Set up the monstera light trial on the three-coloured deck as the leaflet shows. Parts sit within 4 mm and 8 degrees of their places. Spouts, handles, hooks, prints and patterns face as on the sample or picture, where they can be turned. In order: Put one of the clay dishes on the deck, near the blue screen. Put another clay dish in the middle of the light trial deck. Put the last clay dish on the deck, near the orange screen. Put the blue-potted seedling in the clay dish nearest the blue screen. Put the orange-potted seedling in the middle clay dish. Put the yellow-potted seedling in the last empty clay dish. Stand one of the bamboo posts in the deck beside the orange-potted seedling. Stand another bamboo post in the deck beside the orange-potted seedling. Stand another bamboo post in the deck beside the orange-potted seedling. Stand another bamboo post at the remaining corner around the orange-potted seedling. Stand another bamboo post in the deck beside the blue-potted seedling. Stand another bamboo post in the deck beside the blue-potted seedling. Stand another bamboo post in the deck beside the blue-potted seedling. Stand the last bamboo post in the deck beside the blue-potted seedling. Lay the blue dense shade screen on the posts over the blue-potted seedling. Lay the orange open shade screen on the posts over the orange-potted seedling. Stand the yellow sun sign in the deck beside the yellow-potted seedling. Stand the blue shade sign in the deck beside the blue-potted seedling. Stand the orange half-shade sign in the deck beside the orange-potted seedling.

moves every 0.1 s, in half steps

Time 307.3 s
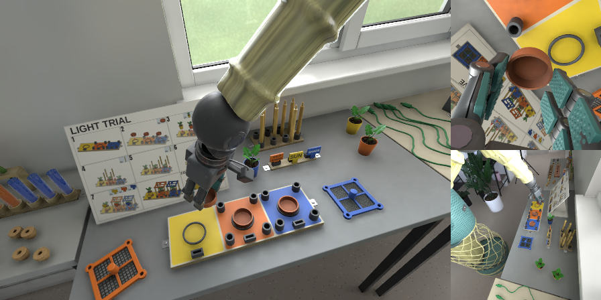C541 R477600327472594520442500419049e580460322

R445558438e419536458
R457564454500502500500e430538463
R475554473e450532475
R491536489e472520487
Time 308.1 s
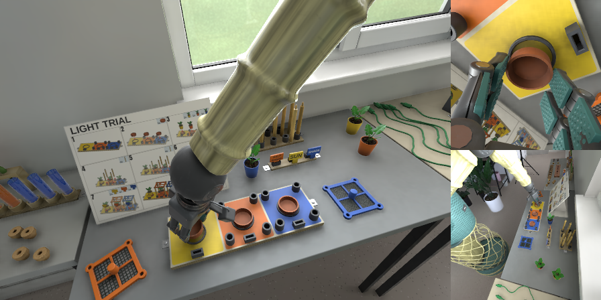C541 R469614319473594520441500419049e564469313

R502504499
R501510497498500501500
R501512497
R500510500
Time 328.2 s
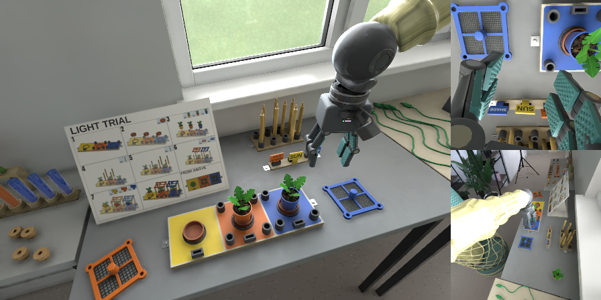C541 R555590344499600505400499506061e658475354

R583510567522494500500e584504493
R581510569526494500500e576502488
R581510569528494498500e578504487
R582510570529494500500e578510484
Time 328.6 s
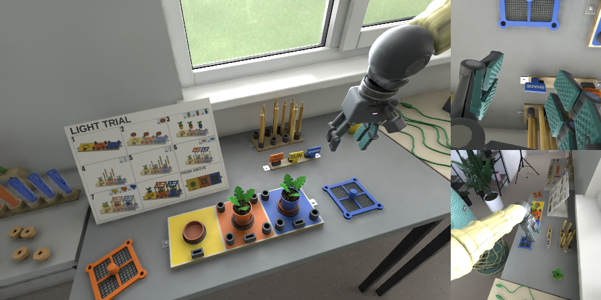C541 R573592360498597523400498501061e677477352

R582508570529494500500e580514483
R581508569528494498500e580522483
R581508571529496497500e580528483
R582510570529496497500e581534480
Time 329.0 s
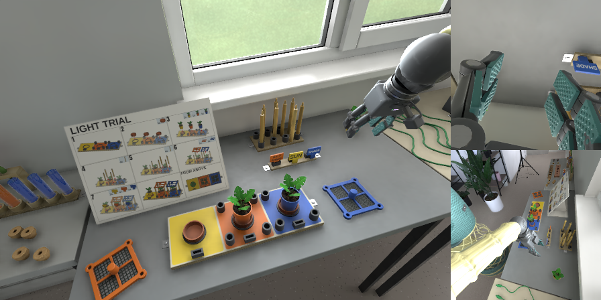C541 R591594375496591542400498497061e696483349

R582508570529496497500e581540478
R576510567528496498500
R568512563525496498500
R548512550521496498500
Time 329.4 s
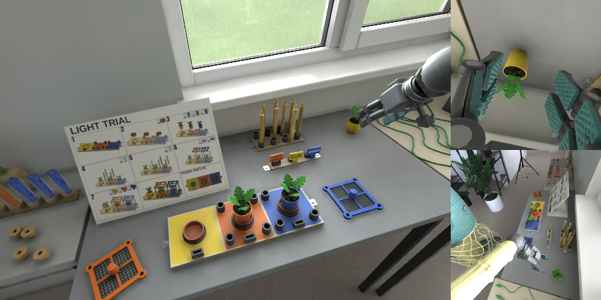C541 R605597388495583556400499493061e713492344

R525510531513498498500
R508504516509500499500
hold
hold
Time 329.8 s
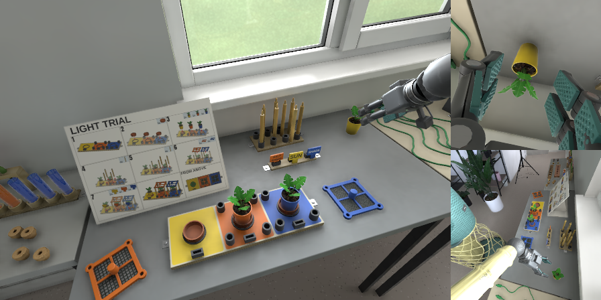C541 R609598392495579561400500492061e716495343

hold
R499506506500500500508
R496514512
R496518515
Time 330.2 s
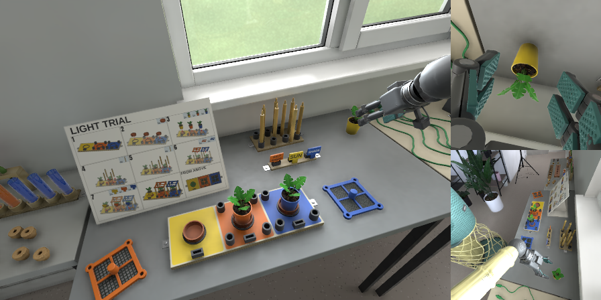C541 R608601394495579561400500492069e715495344

R495522518
R496530527
R498542533
R497550538
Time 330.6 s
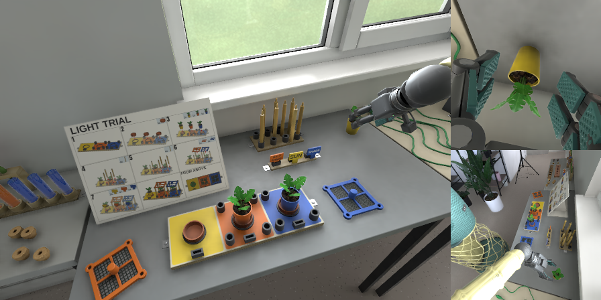C541 R608607399495579561400500492069e710496347

R495550539
R497540531500498500500
R499526520
R499512510
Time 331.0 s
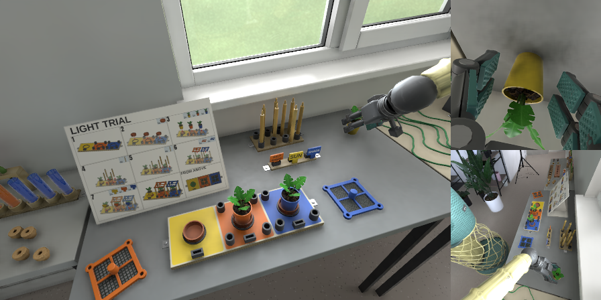C541 R607616407495579561400500492069e704498351

hold
hold
hold
R499498498500500500476
hold
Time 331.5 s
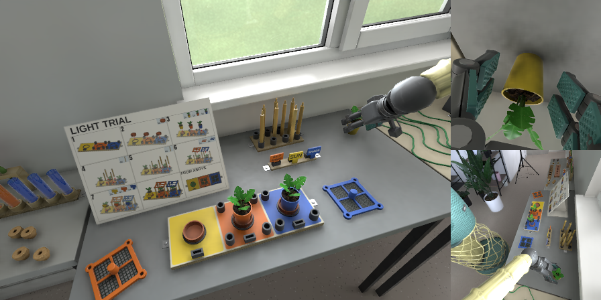C541 R607617407495579561400500491069e703498351

hold
hold
R499496498
R495484496
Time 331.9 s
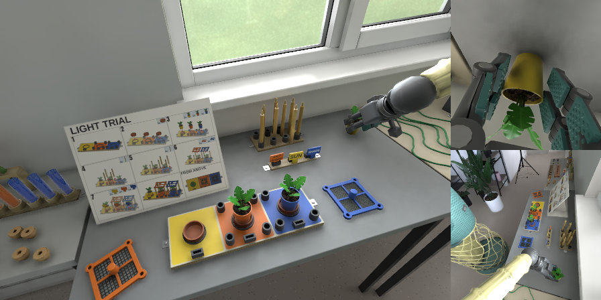C541 R607616407495579561400500491046e703498351

R485472488
R456464469
R428462452500498500500
R411464441e431468519
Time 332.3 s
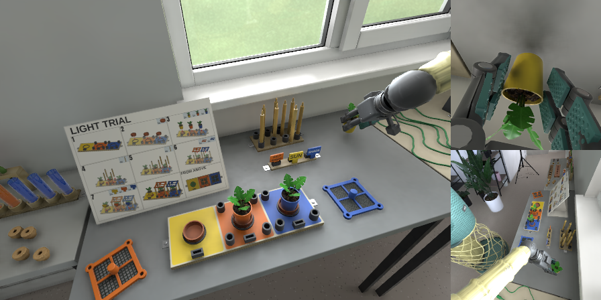C541 R598610401494579561400500491046e697493352

R410468437502498499500e424470519
R411470439500496500500
R410470440500496500500
R410472440
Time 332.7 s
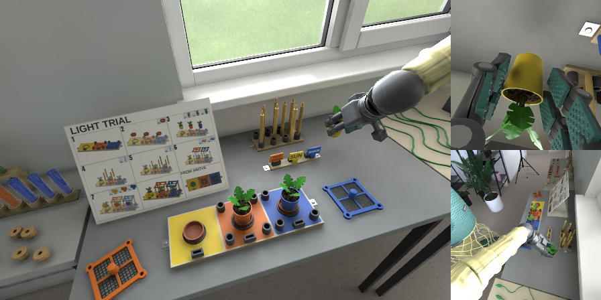C541 R579603388493579561401500489046e680486355

R409474438500496500500
R409472438e411476506
R411472439e411478504
R409474438498496501500e408478499
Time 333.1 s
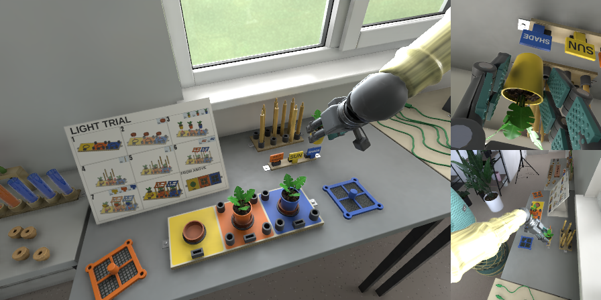C541 R559598374493579561401500487046e659480357

R407474439e406476492
R410472440500496500500e407478490
R411472439e410482487
R409472438500496500500e407482482
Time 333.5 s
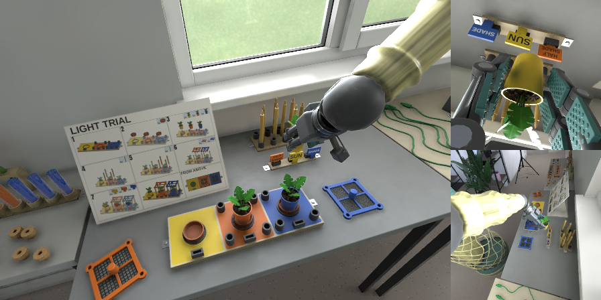C541 R540592360491579560401501485046e638476354

R410474440e410484480
R410472440501498502500e412484476
R411472439501496502500e415484472
R411474439e416488471
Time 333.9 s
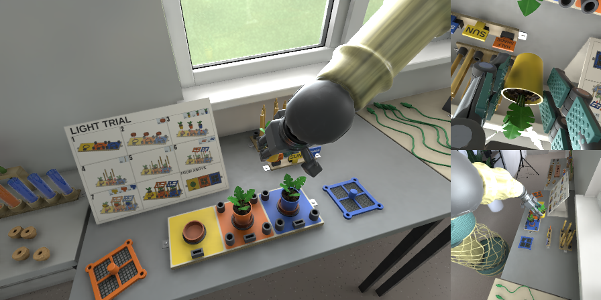C541 R520586347490579560402500483046e618472349

R409472438e418490470
R409476438500496500500e417494466
R411476439e420494462
R410482437e417500461
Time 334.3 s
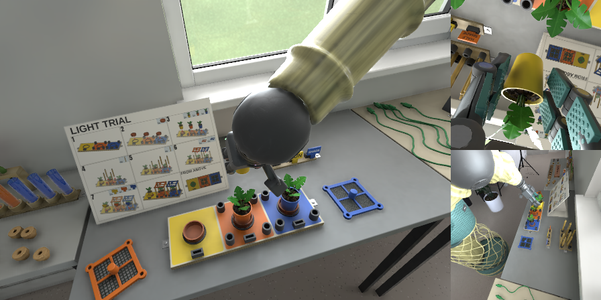C541 R501581334489579560402501481046e600471341

R408490436498496501500e416508460
R410510440e414520461
R416530443501496502500e413532462
R426556450e416548467
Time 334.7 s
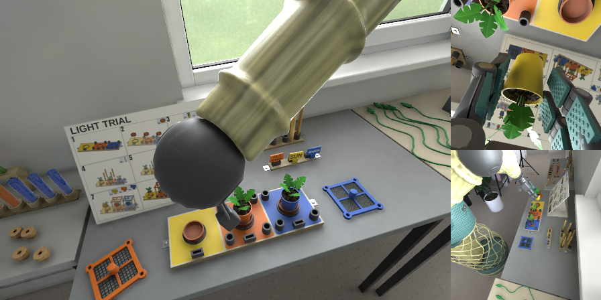C541 R481583320488579559402501479046e581475333

R440576460501496502500e426554472
R461590473e440560482
R480590484501496502500e457560493
R493574493
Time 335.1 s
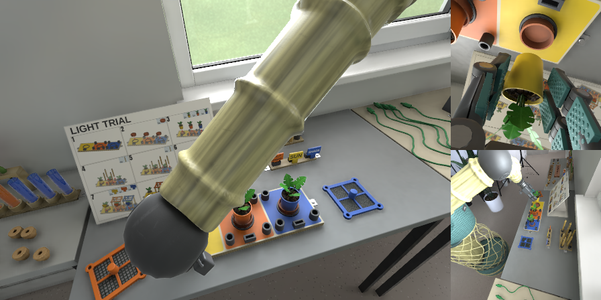C541 R472601314486579560403501477046e567488328

R499546498
R501520502
hold
hold
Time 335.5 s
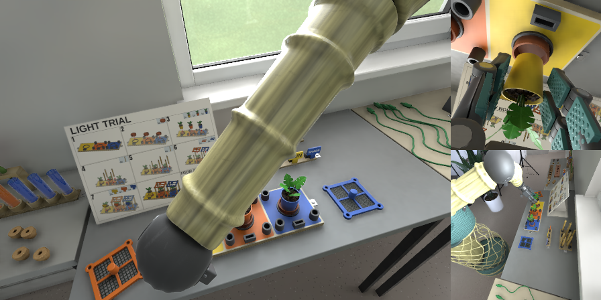C541 R472607314486579560403500476046e565491328

hold
hold
hold
R500506500500498500500
R500514500
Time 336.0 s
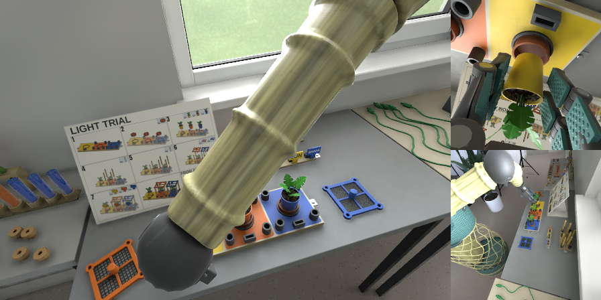C541 R472608314485579559403500476046e565491328

R502516499
R500516500
R500516500
R500516500e497516502
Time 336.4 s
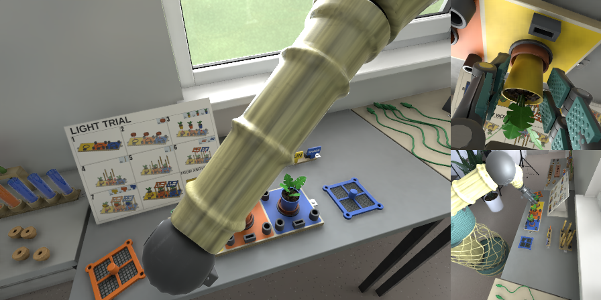C541 R471611314485579559403500475046e564494328

R502510499
hold
hold
hold
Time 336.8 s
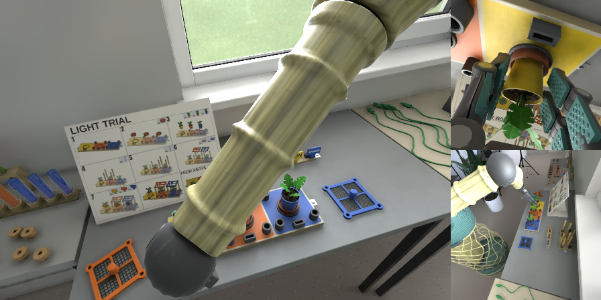C541 R472613314485579560403500476046e563495328

R500502500499500498515
hold
hold
hold
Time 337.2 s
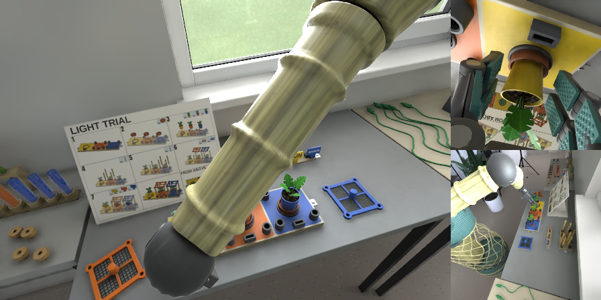C541 R472613314486579559403501475061e563495328

R501490494
R503478483
R507458467497500499500
R511436452493500497500e515460497
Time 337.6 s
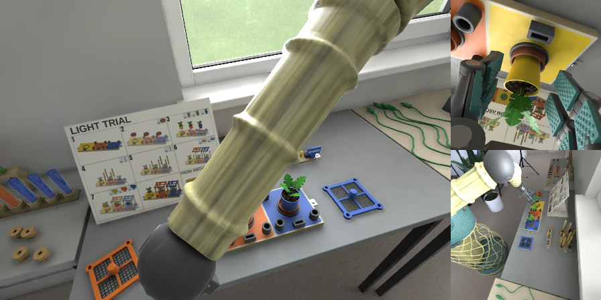C541 R472608310486580559403501475061e564491327

R515420442488500496500e524458503
R517416438481500496500e532456508
R520412439478500495500e535458510
R521408441477502494500e538458511
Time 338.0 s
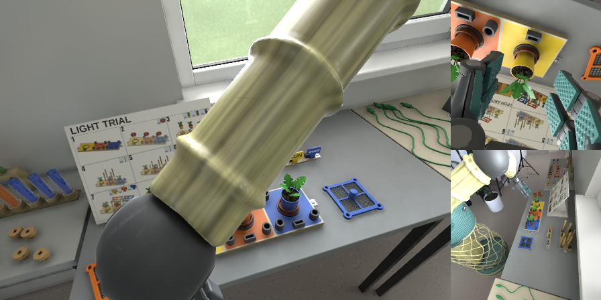C541 R477588295488588547403500475061e571482328

R526408449477500494500e543462515
R533406466477500494500e556464523
R541428504477500494500e569482539
R545466554477502494500e583510560
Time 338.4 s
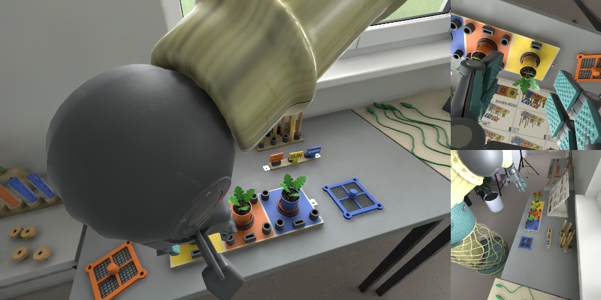C541 R485571292492595532403500475061e582475334

R543496591477502494500e590532570
R542510604477500494500e587540567
R544512603478500493500e586544561
R543510601479500494500e583544553
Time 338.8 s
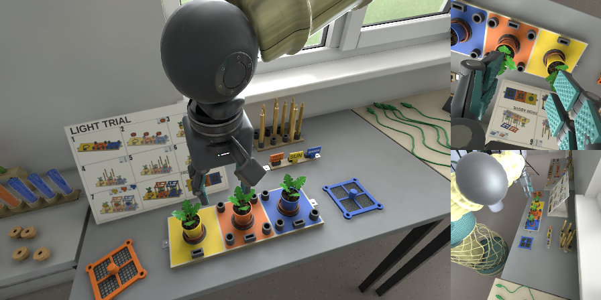C541 R494572314497599515403500475061e601482348

R542512599478500495500e579544546
R542510599478502495500e571542539
R543510601485502496500e566532531
R540510601499500498500e558522522
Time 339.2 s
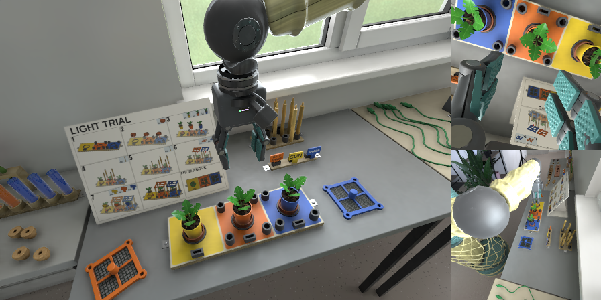C541 R502574333499600502403500476061e617491357

R540508601507500500500e554512517
R542508599513500501500e551504512
R541508602514500503500e550504510
R540510601514500503500e549506509
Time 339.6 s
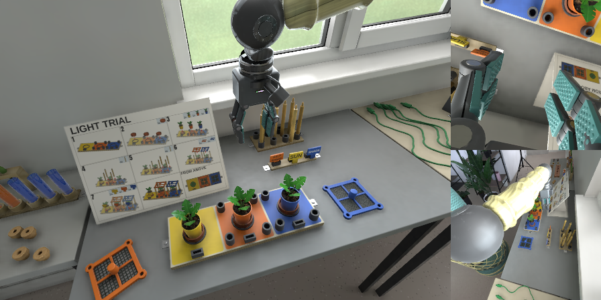C541 R512576359497599510403500476061e629493360

R541510602514500503500e549506509
R541510602516500502500e546508508
R539508599516502502500e542508506
R537512593514502503500e537508505
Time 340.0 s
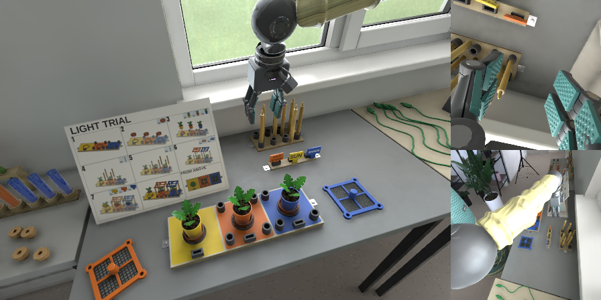C541 R520579381496598520403500476061e639495362

R529514577511500502500e529510505
R519516550508500502500
R507514524506500501500
hold
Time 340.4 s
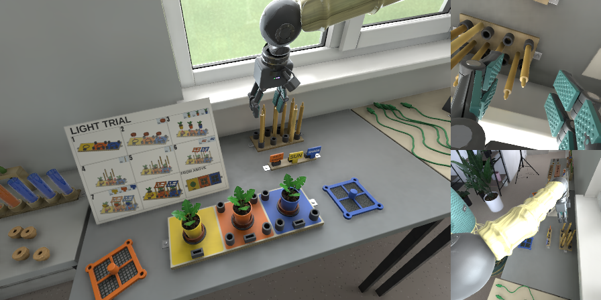C541 R524582391494597524403500476061e643497362

hold
hold
hold
R500502500500500500460
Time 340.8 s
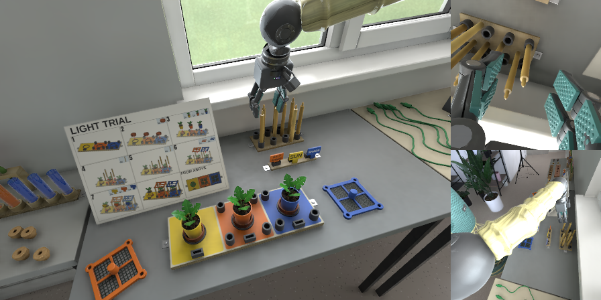C541 R524582390494597525403500476061e643497362

R498506501500500500460
R498508501500500500460
R498508501500500500473
R498508501
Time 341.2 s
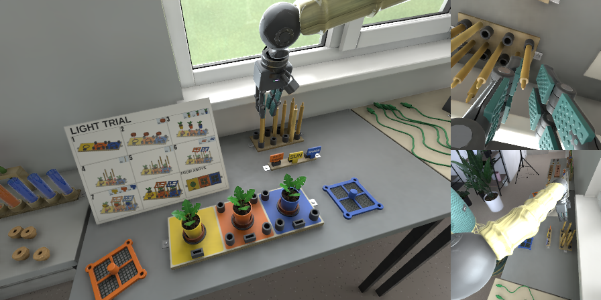C541 R524584391494597524403500476020e643498363

R498510501
R498514501
R498518504
R496522505
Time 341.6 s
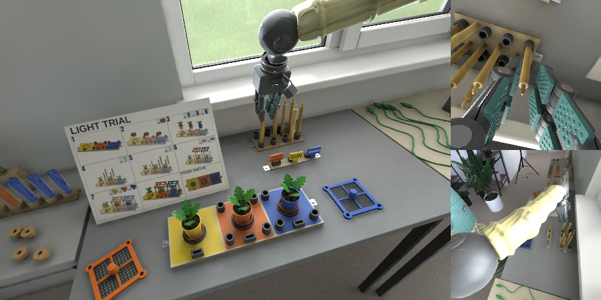C541 R523587392494597524403500476020e642499363

R498522504e495516503
hold
R501504502
hold
